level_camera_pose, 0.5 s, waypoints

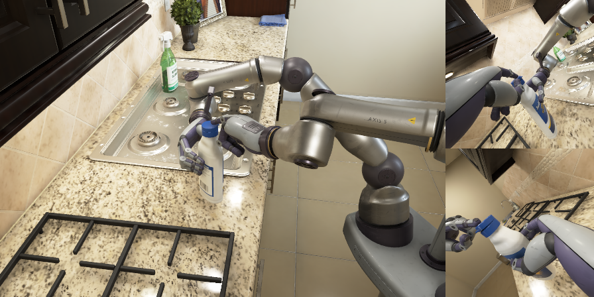R -31 574 786, 56 21 -80, -82 1 -57, 39, tips 14 27 136, 25 82 138, 5 83 138, -15 84 134. L 17 511 730, -37 86 36, 60 52 -61, 0, tips 36 -86 104, 30 -133 128, 5 -28 84, -11 -25 77. Camera 745, 0 57 82, 100 0 0
R492643446556521420418501443039t500500500i500500500m500500500r500500500 L504628433463586536560552439000t500500500i500500500m500500500r500500500

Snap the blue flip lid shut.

R492642446556521420418501443024t505534488i498479495m500490497r500494499 L505634433464587535561550438000i499511506r500500501
